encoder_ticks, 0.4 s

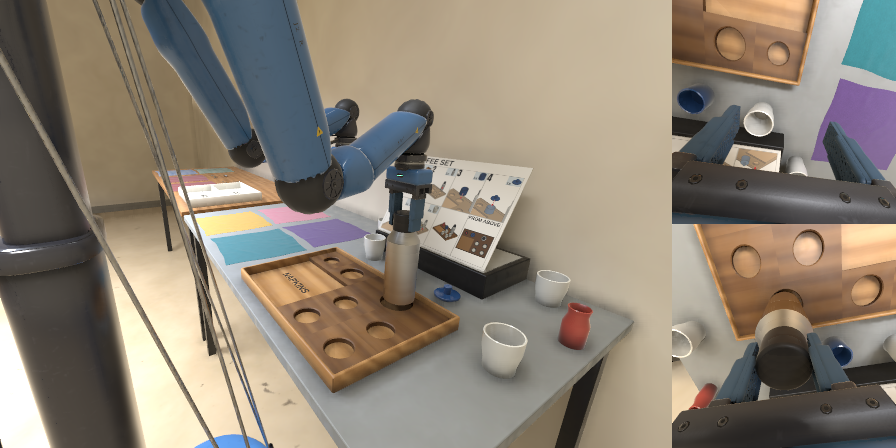R joints -17 15 99 0 -114 17, 495 -90 1026, 0 0 -100, 0 100 0, 51. L joints 2 21 93 0 -114 -2, 552 234 1047, 0 0 -100, 0 100 0, 94. Torso joints 835. Base. Camera -14 -579 1233, 53 80 -30, 84 -55 2
1855,2215,3171,2047,756,2240,51,2073,2293,3102,2048,750,2023,94,835,0,0,2048

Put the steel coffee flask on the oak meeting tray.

1850,2211,3176,2048,755,2245,41,2073,2292,3103,2048,749,2023,94,835,0,0,2048
